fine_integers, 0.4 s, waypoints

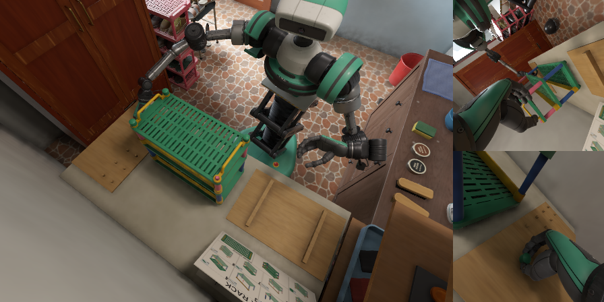R 640 -418 845, 1 0 -100, 91 42 1, 18, tips 15 30 124, 24 62 125, 6 63 125, -10 40 59, -21 40 53. L 418 299 1114, 91 -35 -22, 40 88 27, 34, tips 15 -22 124, 21 -71 125, 4 -71 125, -13 -72 121, -27 -74 109. Base. Camera 853 318 1820, -34 -31 -89, -68 73 1
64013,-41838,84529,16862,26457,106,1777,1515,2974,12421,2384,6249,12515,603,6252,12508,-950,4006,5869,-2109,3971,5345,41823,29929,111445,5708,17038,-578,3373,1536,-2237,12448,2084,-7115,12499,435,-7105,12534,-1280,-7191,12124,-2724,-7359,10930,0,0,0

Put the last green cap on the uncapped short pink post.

63031,-41809,89235,16861,26456,108,272,1615,4431,12016,2317,5658,12336,609,5678,12282,-1002,4144,5644,-2135,4153,5118,41824,29924,111446,5708,17038,-578,3366,1558,-2227,12388,2081,-7160,12515,443,-7098,12470,-1283,-7195,12121,-2692,-7339,10933,10,-6,0
